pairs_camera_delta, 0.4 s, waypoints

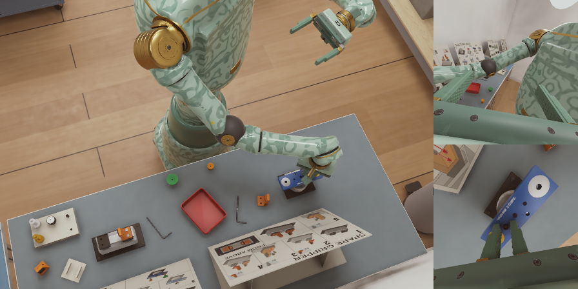R 311 97 1422, -5 40 92, -93 -35 10, 17. L 260 -287 1216, -83 52 -20, -56 -80 22, 110. Base. Camera 2288, 5 -39 -92

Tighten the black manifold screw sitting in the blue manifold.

R: position x=+0 y=+1 z=+0 rotation rx=+2.6 ry=-19.5 rz=-45.1 | L: position x=+0 y=+0 z=+0 | base forward=+0 left=+0 turn_left=+0.0
